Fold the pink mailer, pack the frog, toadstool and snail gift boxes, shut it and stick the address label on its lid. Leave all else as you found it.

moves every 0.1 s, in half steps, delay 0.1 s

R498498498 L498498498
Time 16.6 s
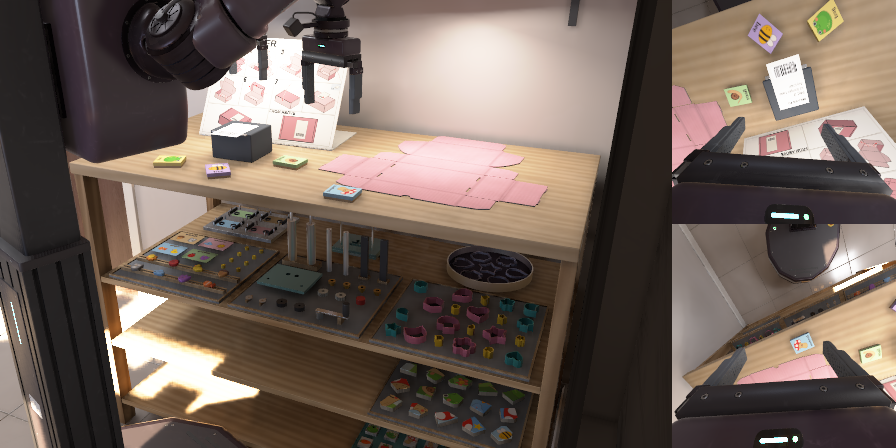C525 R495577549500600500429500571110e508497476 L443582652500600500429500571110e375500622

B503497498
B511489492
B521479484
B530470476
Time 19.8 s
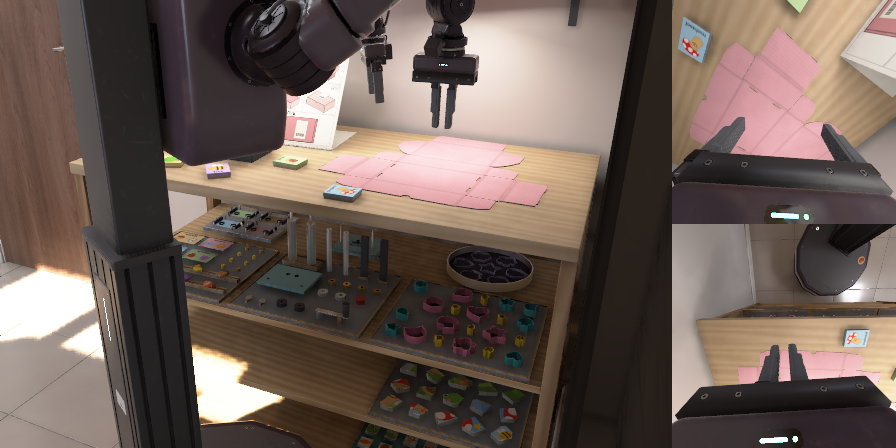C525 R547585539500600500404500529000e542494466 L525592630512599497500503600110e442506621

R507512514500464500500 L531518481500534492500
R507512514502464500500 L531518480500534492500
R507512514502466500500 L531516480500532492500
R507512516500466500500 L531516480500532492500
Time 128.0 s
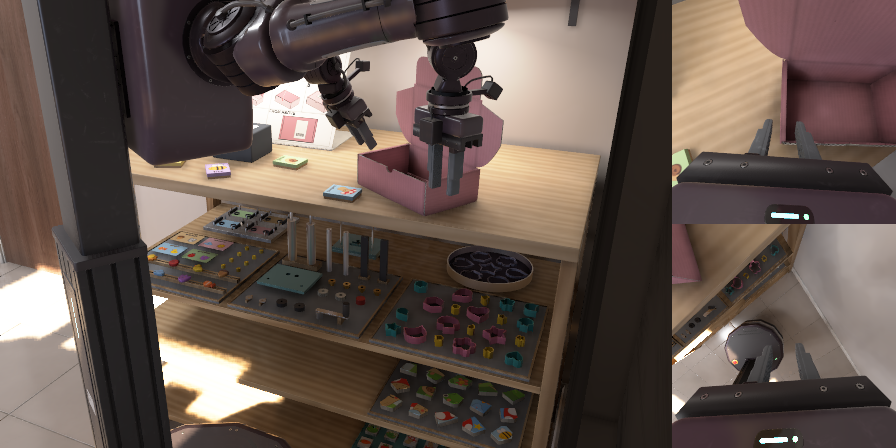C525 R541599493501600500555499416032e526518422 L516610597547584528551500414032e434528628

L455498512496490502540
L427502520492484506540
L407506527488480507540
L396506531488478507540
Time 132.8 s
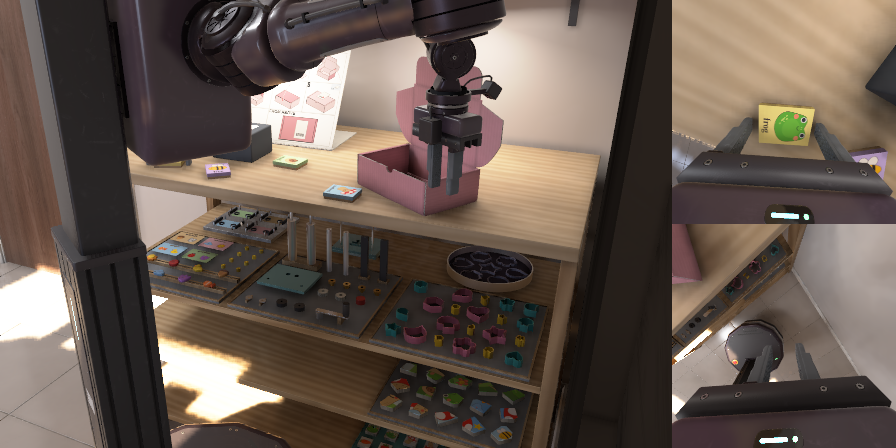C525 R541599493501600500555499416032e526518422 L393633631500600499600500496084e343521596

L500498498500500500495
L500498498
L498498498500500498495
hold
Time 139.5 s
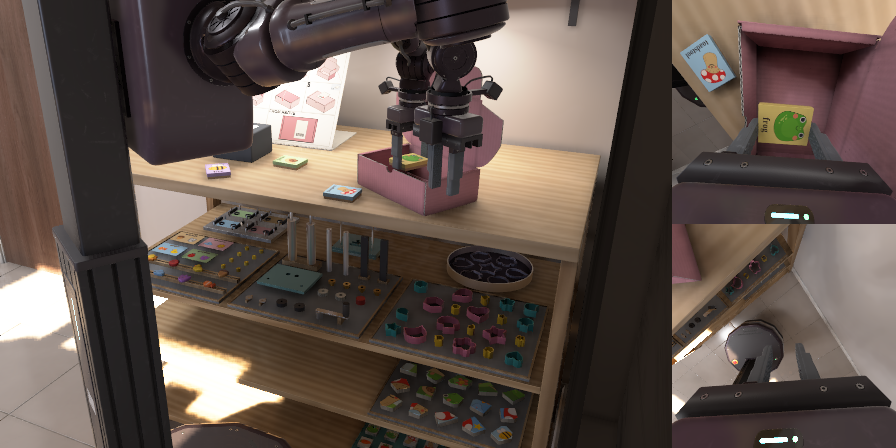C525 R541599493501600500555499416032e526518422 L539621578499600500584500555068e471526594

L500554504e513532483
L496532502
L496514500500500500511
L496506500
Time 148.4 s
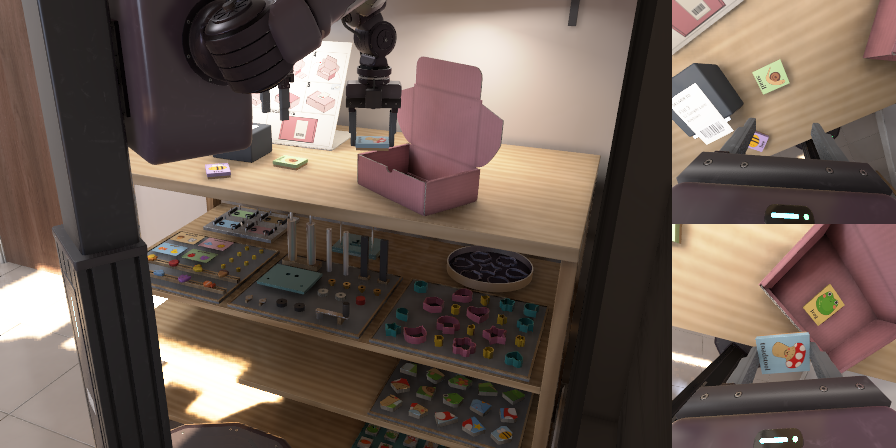C525 R519601570500600500600500500068e525503499 L462598615500600500554500416079e392510628

R555494483500464500500
R555508483500464500500
R555520481500466500500
R555530481500466500500
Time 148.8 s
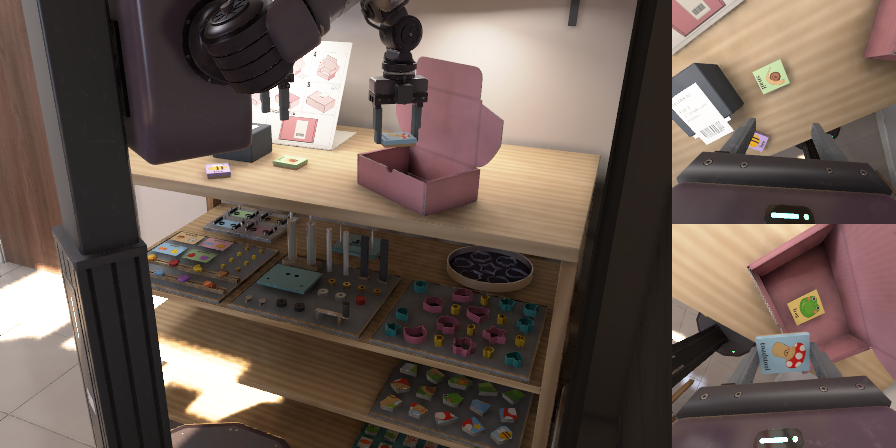C525 R532601567499600500596501528068e526502496 L462598615500600500554500416079e392510628

R555532483500466500500
R551530484502468498500e518532499
R537524488502476498500e520536497
R523514489500486500500e512524501
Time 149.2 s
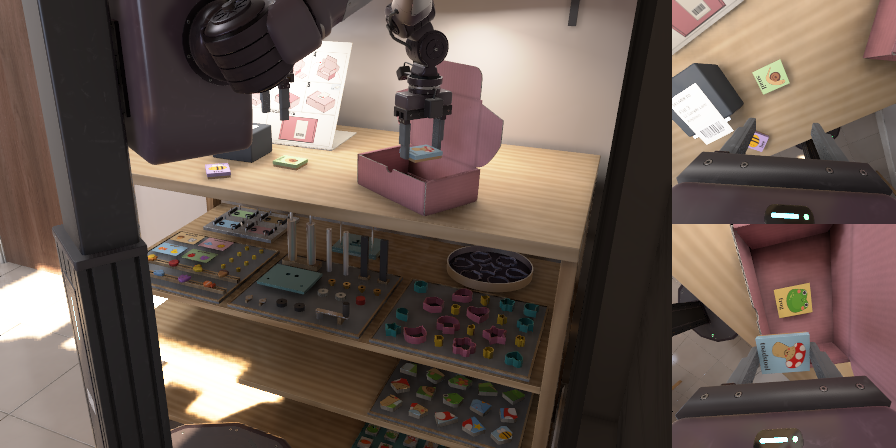C525 R544608564500600500586500551068e529507495 L462598615500600500554500416079e392510628

R508504492500494500500
hold
hold
hold
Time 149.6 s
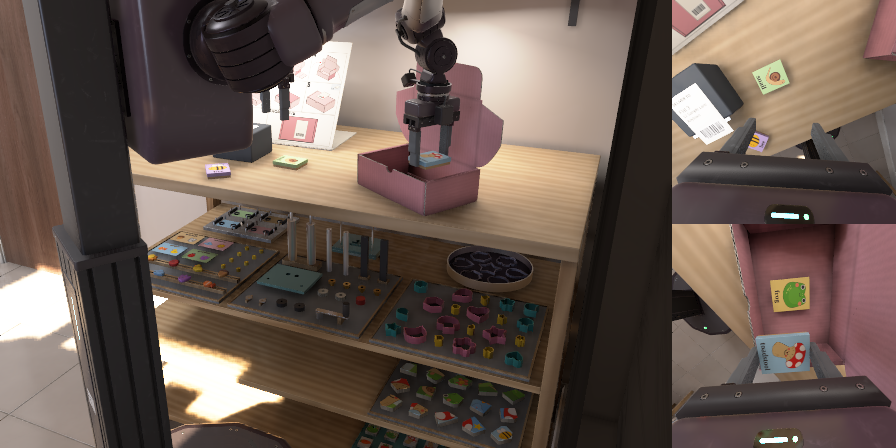C525 R546609563500600500584500555068e530508495 L462598615500600500554500416079e392510628

R506522502
R512546509e507544522
R513566511e509560524
R514576509e509570524
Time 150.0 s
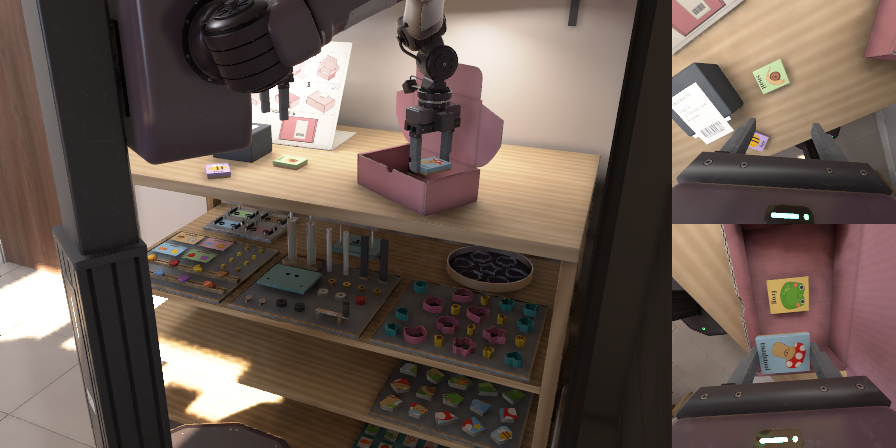C525 R547616564500600500584501555068e531516498 L462598615500600500554500416079e392510628

R508568504e507564518
R502552498e503546512
R500532496
R498516496502500498511
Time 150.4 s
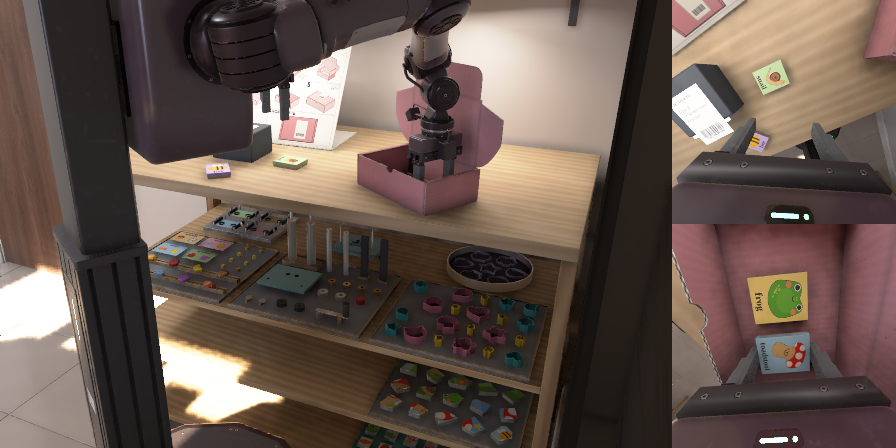C525 R549630565500600500584501554068e532526500 L462598615500600500554500416079e392511628

R498504498
R498500498500500500500
hold
L500498498
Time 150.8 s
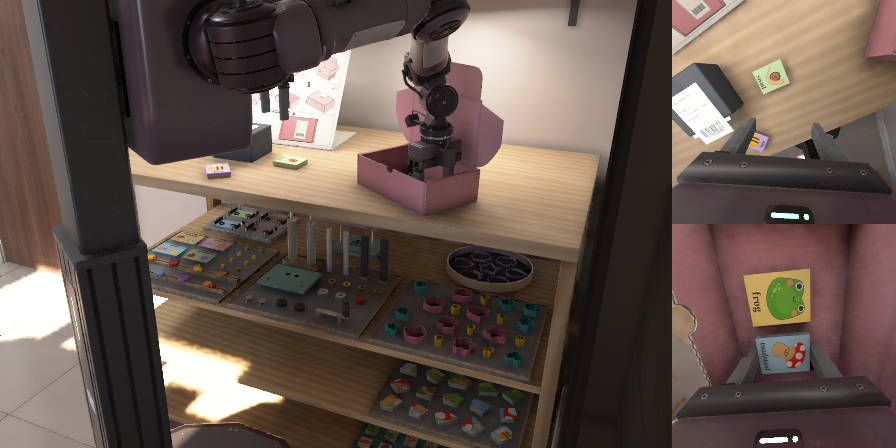C525 R549632566500600500584500555077e532526501 L462598615500600500554500416079e392510628

hold
hold
hold
R498472496 L502506504502494500515
R494442494 L505516512502486500500
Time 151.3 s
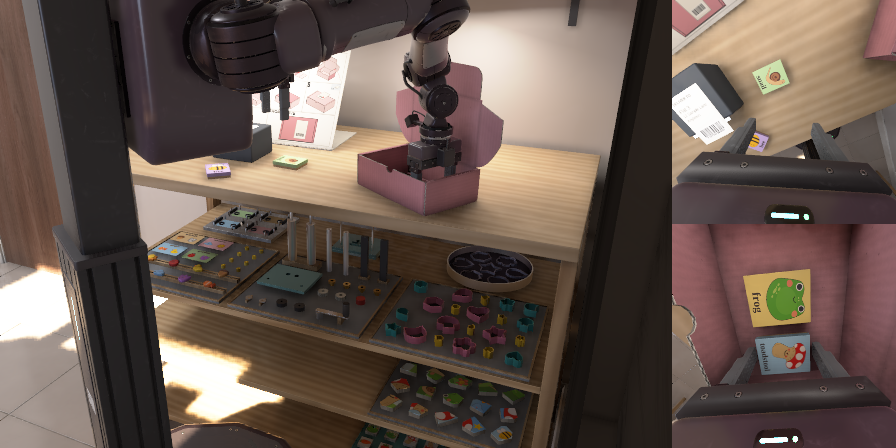C525 R549631566500600500584500555079e532525500 L462598615500600500555500416079e392510628

R489418489 L509528520500478500500
R483408481500502500500 L515538529500470500500
R483422471500510500500 L516542533500466500500e527524513
R486448457500520502500 L516542533500466500500e525526513
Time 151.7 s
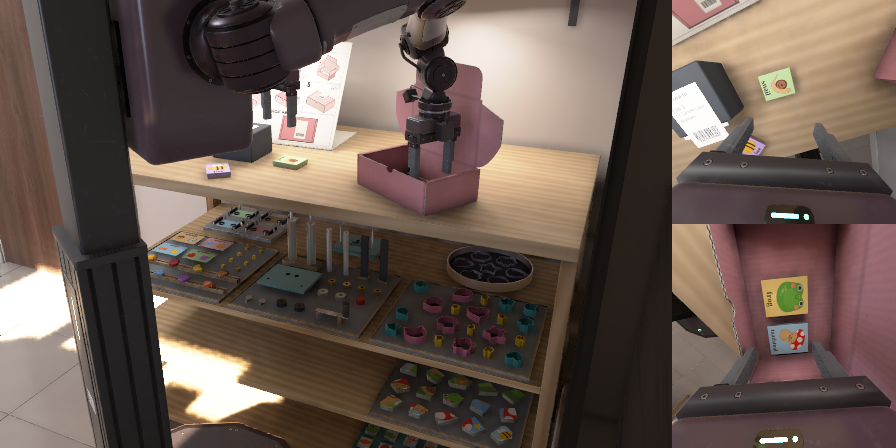C525 R546613563501600501585499553079e533514492 L465605621500600500570500429094e396514630

R493472448500530502500 L516542533500466500500e528522509
R497484442498534500500 L517538529502470498500e524526509
R497490440498536500500 L511526521502478498500e516520507
R495490442500538500500 L505514512500486500500
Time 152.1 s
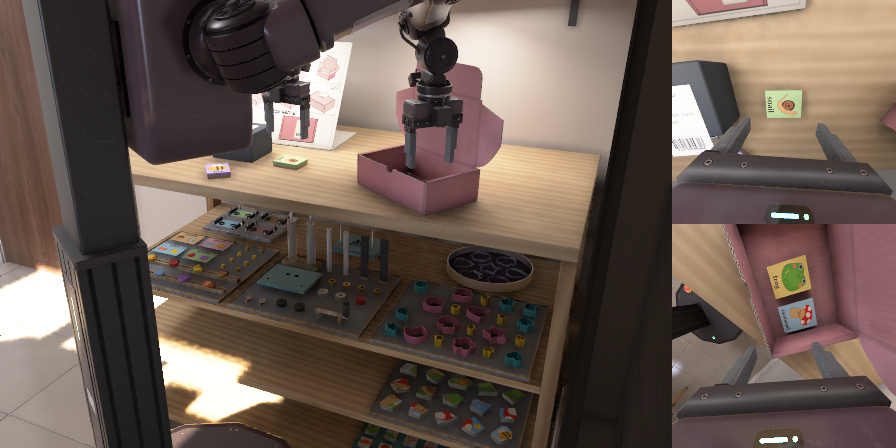C525 R545607552500600500595500532079e536512480 L469614628500600500585500447094e400519632

R495490440500538500500 L502506504500494500500
R497490438500536502500
R497490442500536502500 L498498496
R495490442500536500500
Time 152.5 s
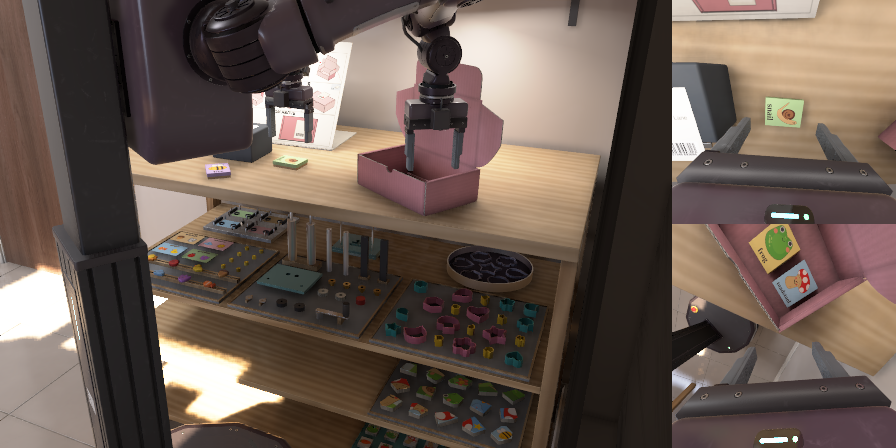C525 R544605539500600500600500504079e538512467 L470616630500600500587500451094e401519632

R495490442500536500500
R497490440500536500500e494494450
R497490440500536500500e488482453
R495490442500538500500
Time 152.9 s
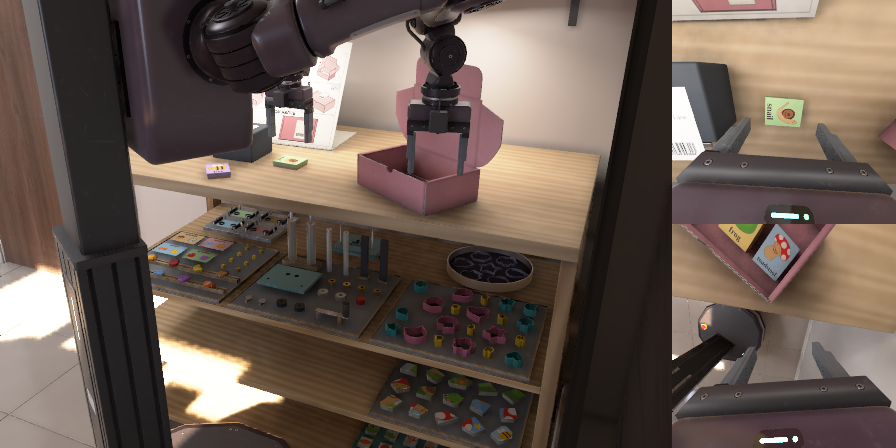C525 R543603526500600501597500475079e537511454 L470616629500600500587500451094e401519632

R495490442500538500500
R497490440498536500500
R497490442498536502500
R497490442500536502500
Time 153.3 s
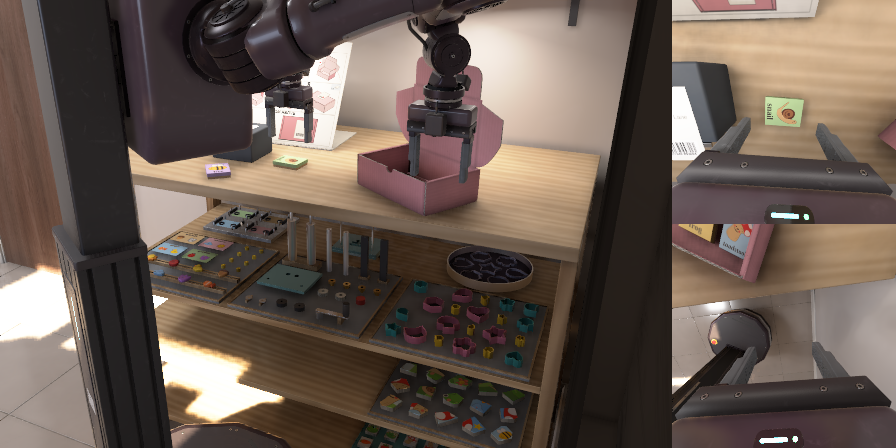C525 R543601513500600500586500448079e534513441 L470616629500600500587500451094e401519632

R497490442500536500500
R495490442500536500500e478506453
R495490444498534500500e476498455
R497490448498532500500e478504459
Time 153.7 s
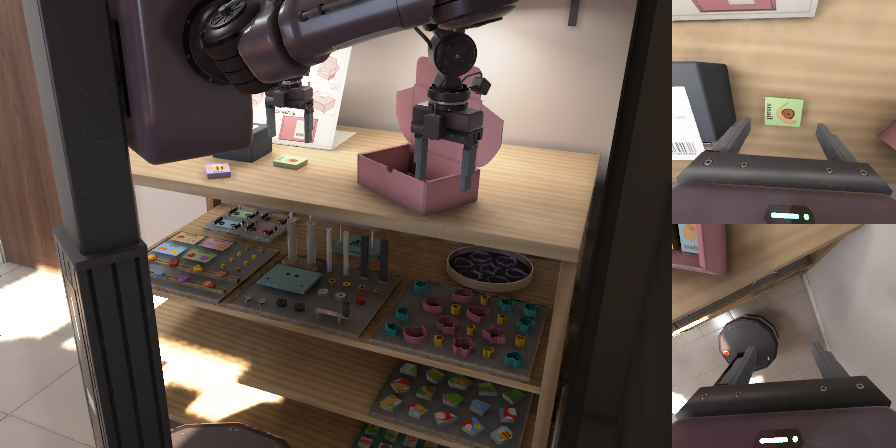C525 R542599501500600501568500426079e529515428 L470616629500600500587500451094e401519632

R498494462500524500500e483510469
R497496476500516500500
hold
R498498496
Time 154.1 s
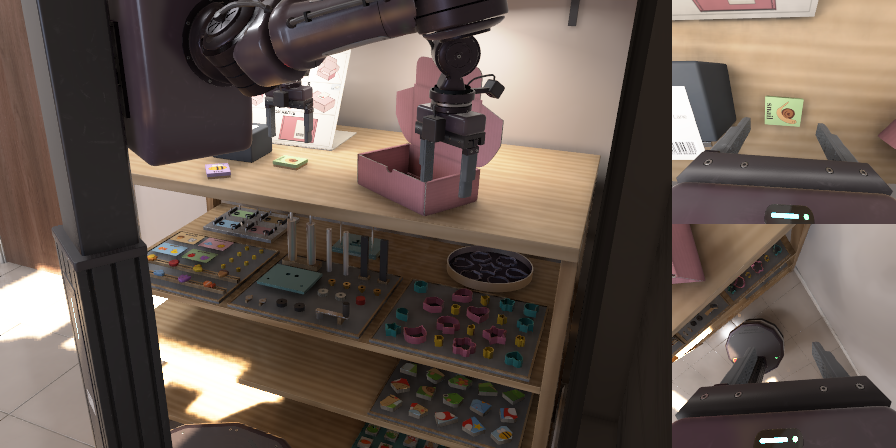C525 R542598493500600500555500416079e526517422 L470616629500600500587500451094e401519632

hold
hold
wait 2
L498498500
R498500500
